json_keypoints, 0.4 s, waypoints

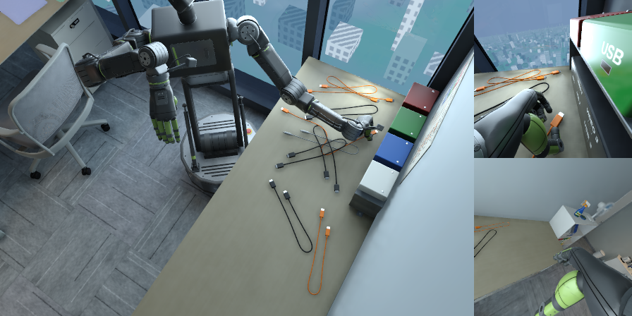R 501 -49 525, 0 0 -100, 100 0 0, 96, tips 15 -12 123, 21 106 124, 4 106 125, -13 107 122, -28 104 102. L 348 721 13, 13 46 -88, 95 -31 -2, 17, tips 17 -24 106, 17 -70 108, 6 -44 74, -10 -40 66, -22 -39 60. Base. Camera 1150 161 1526, -45 -3 -89, 10 99 -8
{"right": {"points": [501.5, -49.2, 645.1, 443.3, -49.4, 525.2, 559.3, -49.3, 525.0], "thumb": [14.9, -12.0, 123.1], "index": [21.1, 105.7, 124.2], "middle": [3.9, 106.3, 125.3], "ring": [-12.5, 106.7, 121.6], "little": [-28.2, 104.4, 102.2]}, "left": {"points": [331.9, 665.9, 118.7, 365.8, 715.1, 12.9, 330.2, 726.9, 13.6], "thumb": [16.7, -24.2, 106.2], "index": [16.9, -69.8, 107.9], "middle": [6.0, -43.6, 74.3], "ring": [-9.8, -40.2, 66.2], "little": [-21.5, -39.2, 59.5]}, "base": [0.0, 0.0, 0.000]}

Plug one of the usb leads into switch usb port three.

{"right": {"points": [501.8, -48.9, 645.0, 443.5, -49.1, 525.2, 559.5, -49.0, 524.9]}, "left": {"points": [333.5, 668.6, 108.6, 367.5, 718.6, 3.3, 331.9, 730.1, 3.9], "thumb": [16.6, -23.7, 106.8], "index": [16.9, -70.5, 107.4], "middle": [6.0, -43.6, 74.4], "ring": [-9.8, -40.2, 66.3], "little": [-21.1, -39.1, 59.2]}, "base": [0.1, 0.0, 0.000]}
